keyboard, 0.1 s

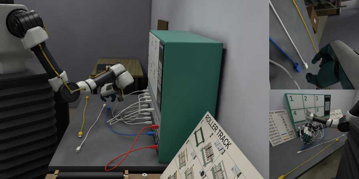R -139 500 1459, 3 75 66, -100 -1 5, 14, tips 15 27 124, 15 68 125, 6 43 74, -10 40 66, -21 39 59. Base. Camera 1386, 1 28 96, 100 -2 0

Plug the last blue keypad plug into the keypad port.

> f8 w1
